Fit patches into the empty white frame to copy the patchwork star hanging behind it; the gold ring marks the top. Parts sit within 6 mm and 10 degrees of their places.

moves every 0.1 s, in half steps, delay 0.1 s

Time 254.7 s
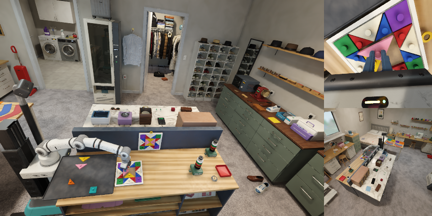C532 R457799456500600500521500598014e364736470

hold
hold
R502510499502502499500
R503520501503502497500
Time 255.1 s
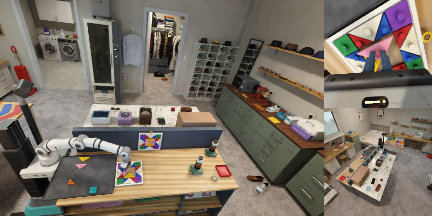C532 R457799456500600500521500598014e364736470

R503526501
R500520500
R498518501
R497516499
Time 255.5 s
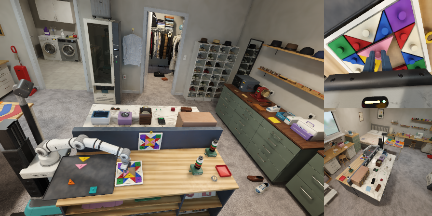C532 R457803456502600501522499598014e364736469

R497512499
R497508499
hold
hold
